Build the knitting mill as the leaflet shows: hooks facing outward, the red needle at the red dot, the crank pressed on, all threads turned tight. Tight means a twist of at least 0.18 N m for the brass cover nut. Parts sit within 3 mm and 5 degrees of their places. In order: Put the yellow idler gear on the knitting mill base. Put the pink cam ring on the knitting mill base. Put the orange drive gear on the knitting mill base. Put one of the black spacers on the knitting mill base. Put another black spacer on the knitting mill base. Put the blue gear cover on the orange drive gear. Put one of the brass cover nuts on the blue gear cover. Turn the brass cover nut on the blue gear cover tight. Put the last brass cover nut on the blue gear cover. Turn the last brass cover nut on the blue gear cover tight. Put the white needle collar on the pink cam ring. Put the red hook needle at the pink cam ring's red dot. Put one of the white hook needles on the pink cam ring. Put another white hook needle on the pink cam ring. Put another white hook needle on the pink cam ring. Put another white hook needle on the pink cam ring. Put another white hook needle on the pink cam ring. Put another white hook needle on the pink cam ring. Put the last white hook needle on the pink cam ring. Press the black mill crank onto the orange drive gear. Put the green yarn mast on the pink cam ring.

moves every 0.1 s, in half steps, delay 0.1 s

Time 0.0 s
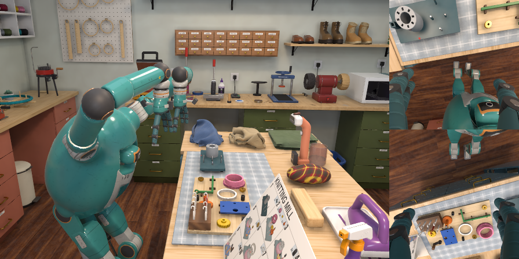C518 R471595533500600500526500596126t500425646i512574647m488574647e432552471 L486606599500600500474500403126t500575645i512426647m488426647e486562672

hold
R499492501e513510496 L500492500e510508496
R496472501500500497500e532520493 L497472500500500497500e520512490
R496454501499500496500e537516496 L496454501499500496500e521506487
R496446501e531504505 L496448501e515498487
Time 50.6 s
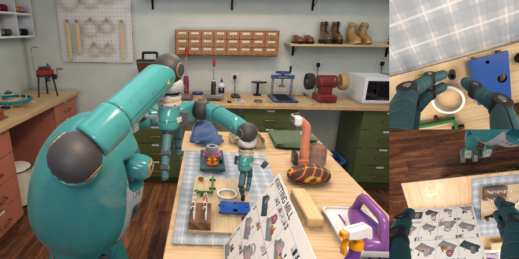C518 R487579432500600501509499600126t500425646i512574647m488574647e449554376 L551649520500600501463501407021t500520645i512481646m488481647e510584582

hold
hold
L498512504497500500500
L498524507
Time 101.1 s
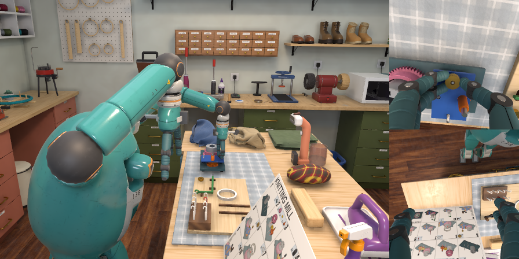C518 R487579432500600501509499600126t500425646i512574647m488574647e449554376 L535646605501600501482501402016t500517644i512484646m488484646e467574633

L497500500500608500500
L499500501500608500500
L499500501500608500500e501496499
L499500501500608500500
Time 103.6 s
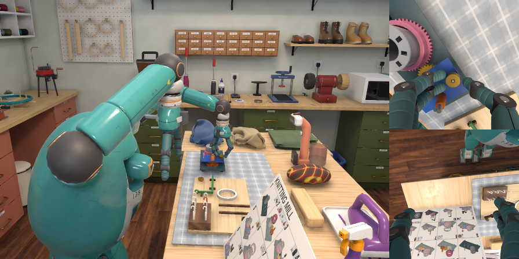C518 R487579432500600501509499600126t500425646i512574647m488574647e449554376 L536645605500600500590500456027t500523646i512478646m488479646e467574633

L500506500500436500500t500495500m500504500
L500502500i500505500
Lt500496499
L500500500500500500500t500488495i500509497m500508497
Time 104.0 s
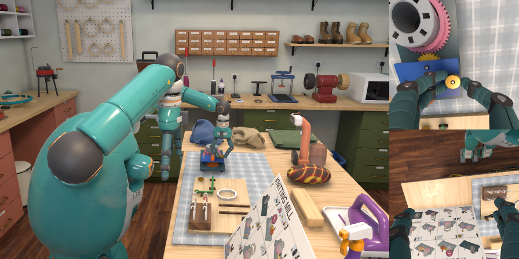C518 R487579432500600501509499600126t500425646i512574647m488574647e449554376 L536646605501600501598500482019t500518645i512482647m488482646e467573632

Lt500482492i500514495m500514495
L500500500500508500500t500484493i500512495m500512495
L500500500500546500500i500512496m500512496
L499500499500586500500
L499500499500604500500t500486494m500511497
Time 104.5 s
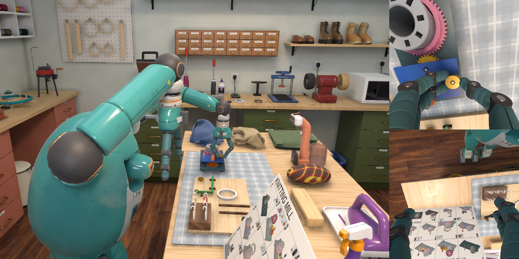C518 R487579432500600501509499600126t500425646i512574647m488574647e449554376 L536646605500600500591500460016t500517645i512483646m488484646e468573632

L499500499501608499500i500511496
L499500499501610499500
L499500499500608500500t500487495m500510496e501496499
L499500499500608500500i500510496
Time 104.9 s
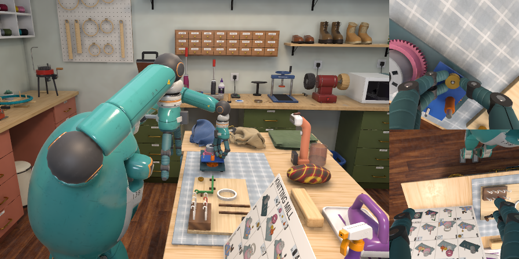C518 R487579432500600501509499600126t500425646i512574647m488574647e449554376 L535646605500600501533501406016t500517645i512483646m488484646e467573633

L499500499500608500500t500488496i500510497m500509497
L499500501500608500500
L499500501500610500500
L499500501500610500500t500489496i500509497m500508497
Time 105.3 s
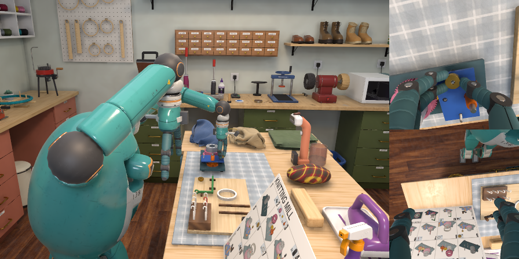C518 R487579432500600501509499600126t500425646i512574647m488574647e449554376 L535646605500600501454501411016t500517645i512483646m488483646e467574633

L500500500500608500500t500490496i500508497m500507498
L500500500499608499500t500491497i500507498e496496501
L500500500499602499500t500494498i500505499m500505499
L500500500501562499500t500498499i500502499m500502499
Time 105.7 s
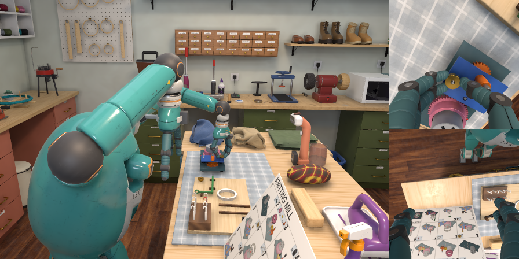C518 R487579432500600501509499600126t500425646i512574647m488574647e449554376 L535646605500600500404500473017t500517645i512483646m488483646e466574633

L500500500500514500500t500501500i500499500m500499500
L500496497500458500500t500502500i500498500m500498500
L500494497500414500500t500503500i500497500m500497500
L501492499500396500500
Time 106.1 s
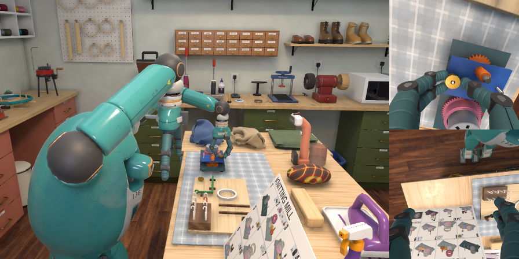C518 R487579432500600501509499600126t500425646i512574647m488574647e449554376 L535646605501600500405501468021t500519645i512482647m488481647e466574633

L500492500499392501500
L501494499499390501500t500501500e503492497
L503496500500392500500t500501500i500499500m500499500
L503496500500392500500t500501500
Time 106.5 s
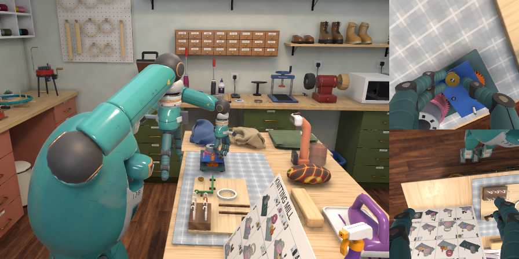C518 R487579432500600501509499600126t500425646i512574647m488574647e450554376 L535644604500600500459500409025t500521645i512480647m488480646e467573633

L501496501500392500500t500501500
L500502500499392501500t500501500
L503504500499392501500
L503506500500392500500
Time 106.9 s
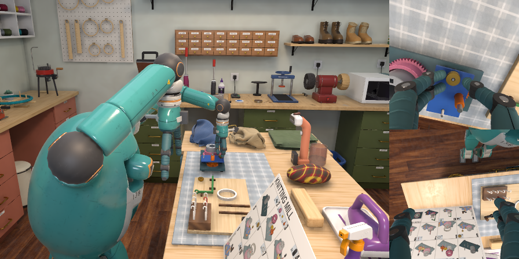C518 R487579432500600501509499600126t500425646i512574647m488574647e449554376 L535644605500600500538500408026t500522645i512479647m488479646e467573633

L501508501500390500500e501496499
L500508503500392500500e503496497
L500506503500400500500t500496500i500504500m500504500e501498499
L500506500500436500500t500495499i500504499m500504499
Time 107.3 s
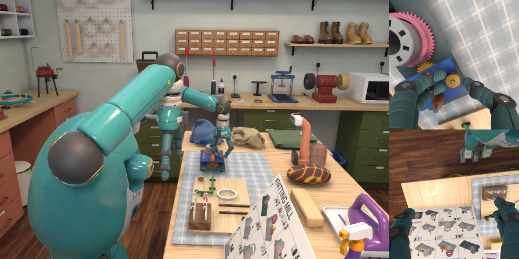C518 R487579432500600501509499600126t500425646i512574647m488574647e449554376 L536645605500600501593500464026t500522645i512479647m488479646e467573632

L500506500t500480492i500516495m500515495
Lt500497499i500503499m500502499
Lt500488496i500510497m500509498
Lt500480491i500516494m500516495
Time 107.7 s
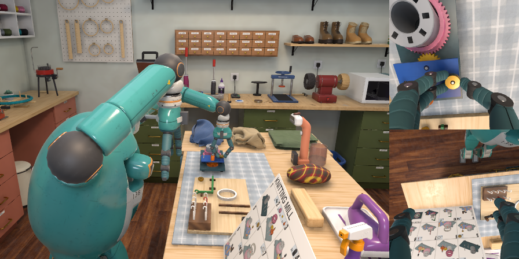C518 R487579432500600501509499600126t500425646i512574647m488574647e449554376 L536646605500600501598500482018t500518645i512483646m488483646e468573632

L500500500500508500500t500475488i500519492m500519493
L500500500500546500500
L499500499500586500500t500479490i500517494m500515494
L499500499500604500500t500482492i500515495m500513495
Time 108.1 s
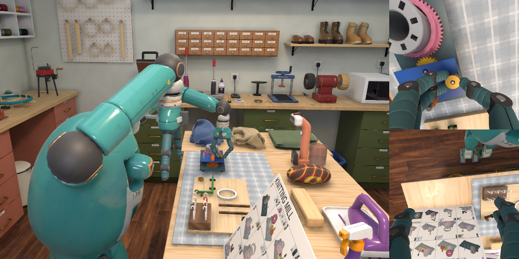C518 R487579432500600501509499600126t500425646i512574647m488574647e449554376 L536646605500600501587500451015t500516644i512484646m488485646e468573632

L500500500500608500500t500485494i500512496m500510496
L500500500500608500500t500490496i500509497m500506498
L500500500501608499500e496494501
L500500500500608497500t500489496m500508498
